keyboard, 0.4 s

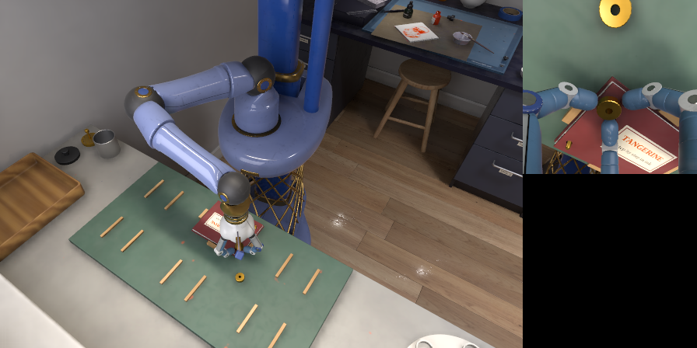R -56 917 547, 1 100 -1, -92 1 40, 28, tips 0 -22 132, 19 11 133, -19 11 132. Base. Camera 949, 0 75 66, 100 0 0

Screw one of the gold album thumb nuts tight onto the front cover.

> d1 r1 k1 q48
